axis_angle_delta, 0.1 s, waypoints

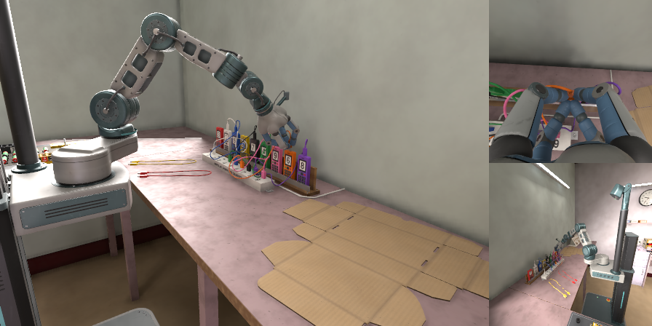R 686 -111 151, 63 2 -78, -52 -74 -43, 7, tips 0 -17 155, 17 0 157, 0 9 153, -9 0 153. Base. Camera -42 -921 416, 54 79 -30, 83 -56 1

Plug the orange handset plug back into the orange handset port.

position: 0.0 0.0 0.0; rotation: 0.01 0.01 -1.00 5.1; gripper: 0.0; thumb: 0.0 1.6 -0.8; index: -2.8 0.0 -1.7; middle: 0.0 -1.7 -1.1; ring: 1.7 0.0 -1.1
base: 0.0 0.0 0.0
